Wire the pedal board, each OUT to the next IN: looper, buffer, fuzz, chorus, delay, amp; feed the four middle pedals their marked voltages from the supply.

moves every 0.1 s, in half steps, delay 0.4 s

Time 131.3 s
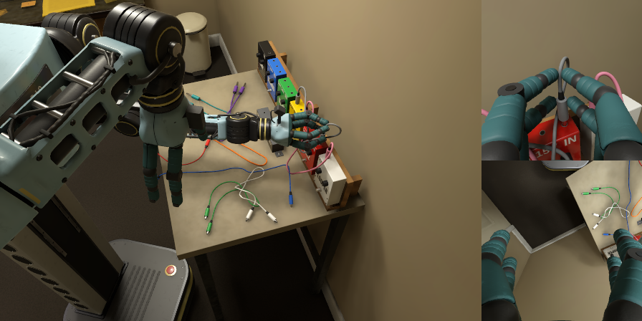C551 R471611339500600500522500597112t519434631i519566631m481566631r481434631e426570278 L545674413600499492492512401002t519507633i519489633m481488630r481513630e415673431

L498488500
L498480498
L498470498
L498466498
L498466500
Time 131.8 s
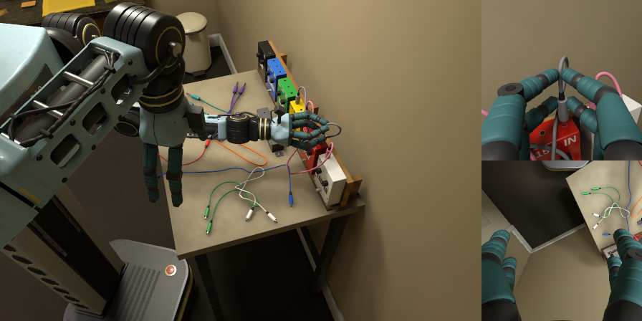C551 R471611339500600500522500597112t519434631i519566631m481566631r481434631e426570278 L545674413600499492492512401001t519507632i519490632m481489630r481512630e415673431

L498470498
hold
L498488498
hold
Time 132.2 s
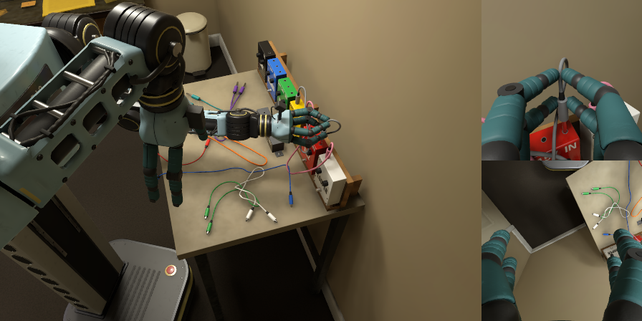C551 R470610339500600500522500597112t519434631i519566631m481566631r481434631e426570278 L545670413600499492493512401001t519507632i519490632m481489630r481512630e416672436

hold
hold
hold
L498506504496500496500t500467476i500545462m500540469r500458468
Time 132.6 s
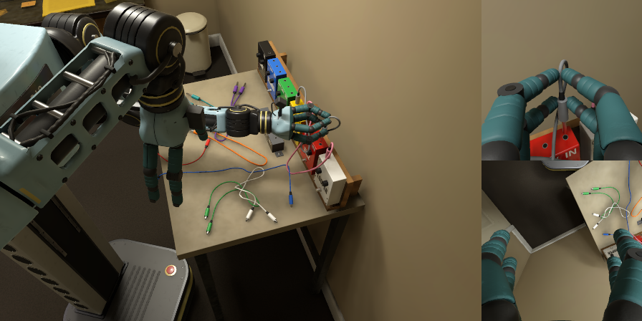C551 R471611339500600500522500597112t519434631i519566631m481566631r481434631e426570278 L545667413600499492492512401001t519507632i519490632m481489630r481512630e417671438

L495514506493500493500t500468477i500544464m500539471r500460470
L495522506t499468478i500543466m500538472r500461472
L496524504t499469478i500542467m500537473
L496526502t499469479m500537474r500462473
L498528500i500542468m500536474
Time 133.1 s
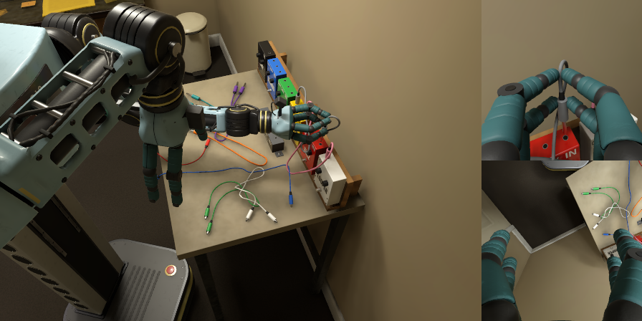C551 R471611339500600500522500597112t519434631i519566631m481566631r481434631e426570278 L545667413600498492492511401001t519507632i519490632m481489630r481512630e416672435

L498528500i500541469r500462474
L500526500t500470480m500536475r500463474
L500520500
L500514500
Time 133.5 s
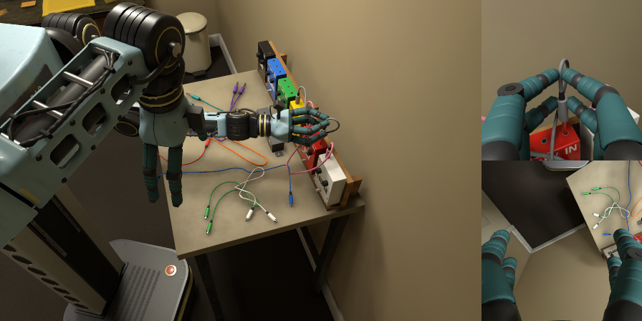C551 R470611339500600500522500597112t519434631i519566631m481566631r481434631e426570278 L545671413600496492492509401001t519507632i519490632m481489630r481512630e414673428

Lr500463475
hold
hold
L502516502t499469478i500543466m500537472r500461472
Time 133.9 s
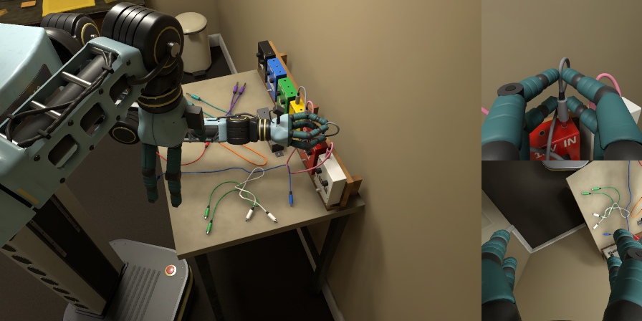C551 R470610338500600500522500597112t519434631i519566631m481566631r481434631e427570278 L545674413600495492493509401001t519507632i519490632m481489630r481512630e414673423

L502526500t499468477i500544464m500539471r500460470
L502530500t499467477m500539470
L502530500
L502530502
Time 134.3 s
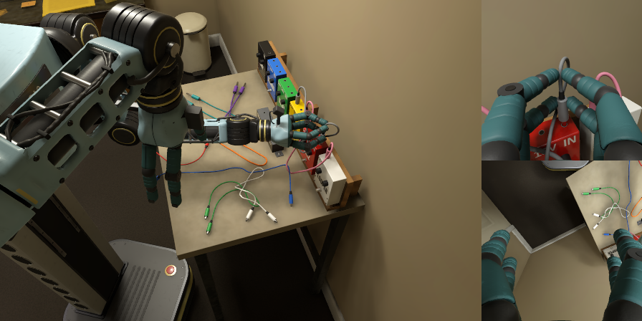C551 R470611338500600500522500597112t519434631i519566631m481566631r481434631e427570278 L545675413600495492493509401001t519507632i519490632m481489630r481512630e414673422

L502522502
hold
hold
hold
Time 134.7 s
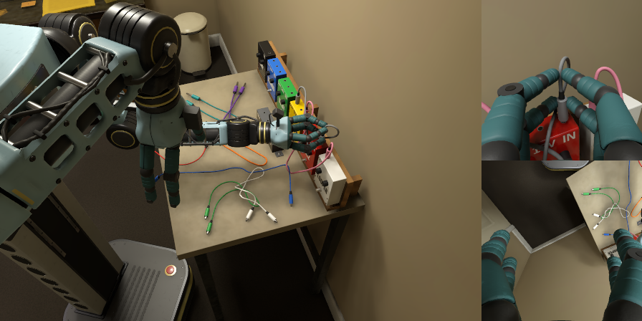C551 R470610338500600500522500597112t519434631i519566631m481566631r481434631e427570278 L545677413600495492493509401001t519507632i519490632m481489630r481512630e415673418

hold
L500508500
L498504500
L498500500
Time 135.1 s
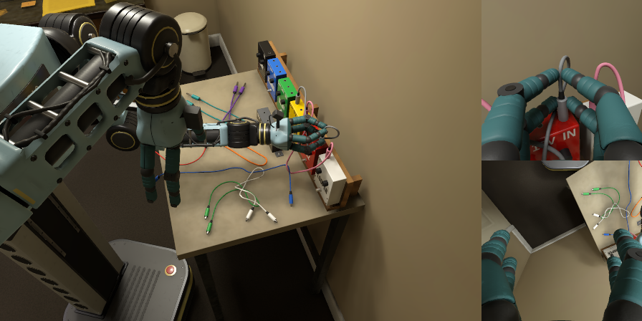C551 R470610338500600500522500597112t519434631i519566631m481566631r481434631e427570278 L545678413600495492493509401001t519507632i519490632m481489630r481512630e415673418

L498496500
hold
hold
hold
hold
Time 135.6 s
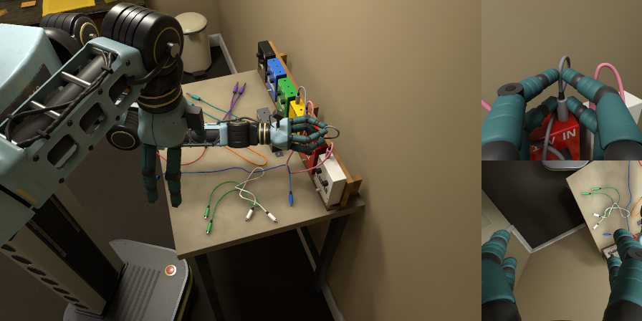C551 R470611338500600500522500597112t519434631i519566631m481566631r481434631e427570278 L545678413600495492493509401001t519507632i519490632m481489630r481512630e414673419

Lt499468477
L498498500t500477485i500535476m500530481r500468480
Lt500496494i500512492m500510495r500489494
Lt500510498i500494498m500494500r500505500
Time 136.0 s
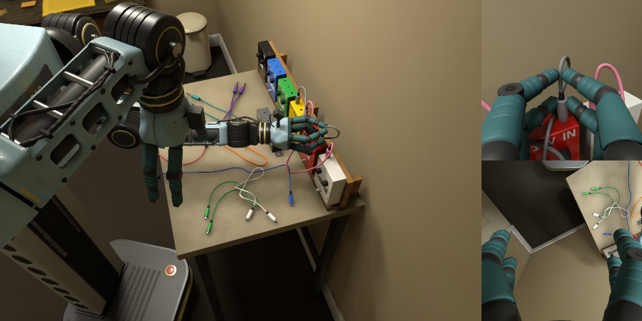C551 R471611339500600500522500597112t519434631i519566631m481566631r481434631e426570278 L545677413600496492493509401001t519507632i519490632m481489630r481512630e414673420

Lt499512499i500490499m500492501r500507501
L498500500t499512501i500488501m500491501r500507501
Lt500506501i500492501m500494501
Lt500501500i500498500m500498500r500502500
hold
Lt500499500i500501500m500501500r500499500
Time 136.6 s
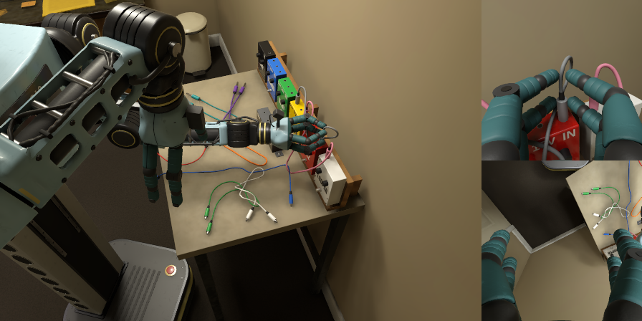C551 R471611339500600500522500597112t519434631i519566631m481566631r481434631e426570278 L545677413600496492493509401016t519517630i519485630m481484630r481517631e414673420

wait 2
L475494503500498502500
L453490507500492504500
L441488507499482512500
L439488509498472520500r500499500
L439490509497464526500t500496499i500506498m500506498r500494498
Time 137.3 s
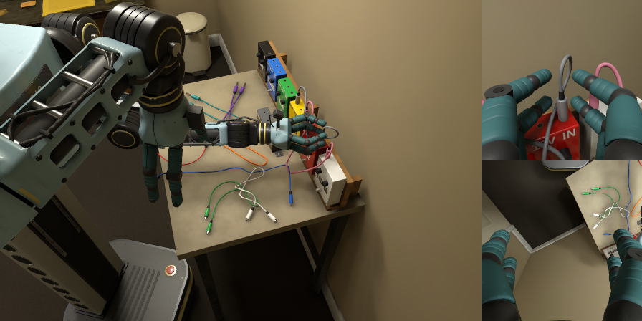C551 R471611339500600500522500597112t519434631i519566631m481566631r481434631e426570278 L545678413600496492493509401022t518519631i519481631m481481631r481519631e413673420

L434492513495462530500t500499500i500500501m500500501r500499500e462502502
L430494518492462533500t500495499i500506498m500507498r500493498e461500492
L423496524492464535500t500501501i500498501m500498501r500502501e461500486
L416500531490470539500e461498490
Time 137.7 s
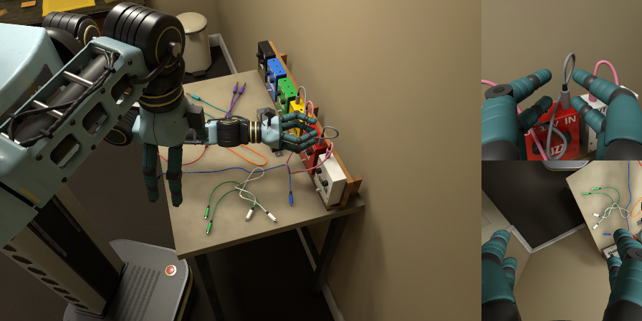C551 R470610339500600500522500597112t519434631i519566631m481566631r481434631e426570278 L537676415600503503502508400022t518519631i519481631m481481631r481519631e405674425

L409502538487476543500m500497501e458498499
L404506546485488545500t500501500e455494521
L404510550485498547500e455492541
L406512550487510547500e457488562
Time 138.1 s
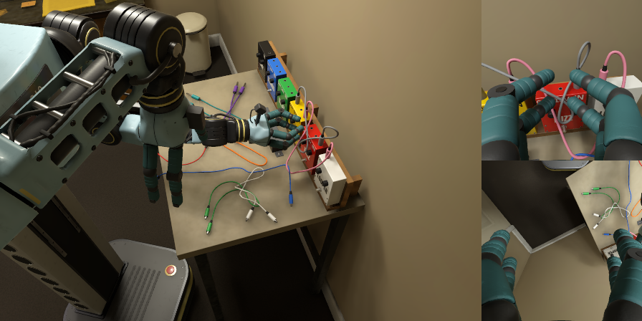C551 R471611339500600500522500597112t519434631i519566631m481566631r481434631e427570278 L526676418595521522521507402016t518517631i519484630m481484630r481515630e398674424

L410514548487518545500e461482574
L416514547489526543500
L420516545491530541500
L425516544493532542500
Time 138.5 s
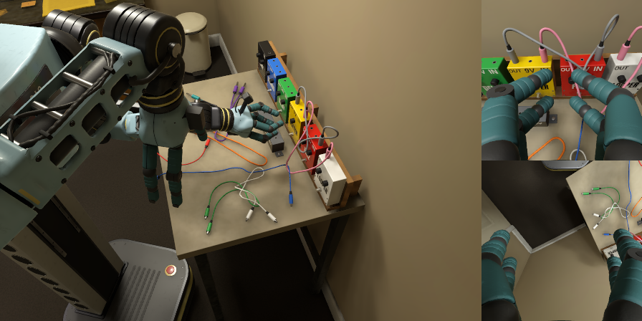C551 R470611338500600500522500597112t519434631i519566631m481566631r481434631e427570278 L511678425586545525526505404020t518518631i519482631m481482631r481518631e390673429

L427518544495534542500
L429520544498534540500
L429522544500534540500
L429524544502534540500
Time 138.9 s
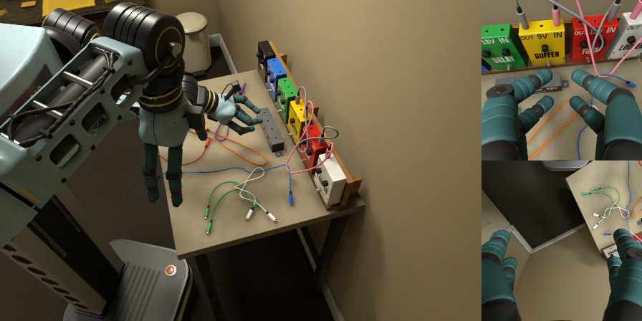C551 R470611339500600500522500597112t519434631i519566631m481566631r481434631e427570278 L497681433575565511512503401020t518518631i519482631m481482631r481518631e384669442

L427528544502532540500e487460561
L426532546503530541500
L428536546507530543500
L428540546509528543500
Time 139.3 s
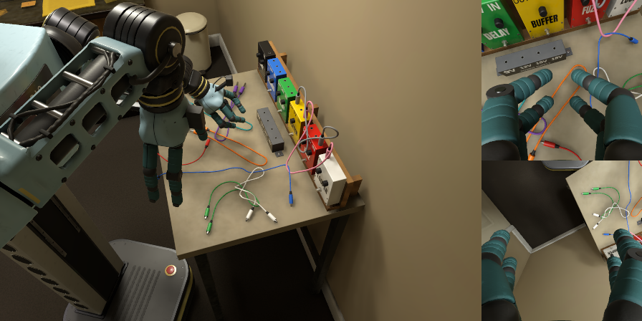C551 R471611339500600500522500597112t519434631i519566631m481566631r481434631e427570278 L485685439560580498493502400020t518518631i519482631m481482631r481518631e380663453

L428548546511526544500
L431556545513526544500
L435564541515524542500
L448568530516522538500
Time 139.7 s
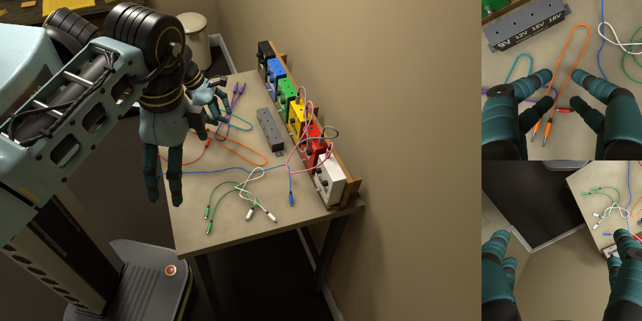C551 R470611339500600500522500597112t519434631i519566631m481566631r481434631e427570278 L474690446540591491475501403020t518518631i519482631m481482631r481518631e378657461

L463564522515518532500
L479546512510512521500
hold
L494508501
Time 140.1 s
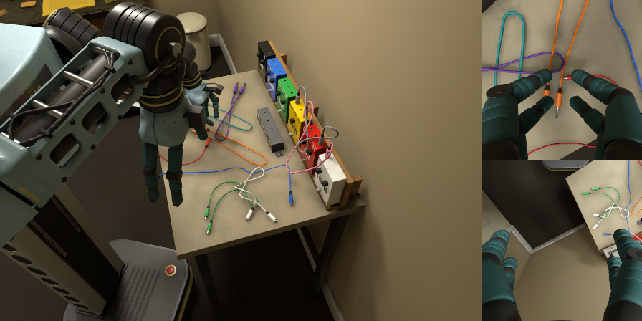C551 R471611339500600500522500597112t519434631i519566631m481566631r481434631e427570278 L463700453516598494462500408020t518518631i519482631m481482631r481518631e379653466

hold
hold
hold
L498516502497498492500
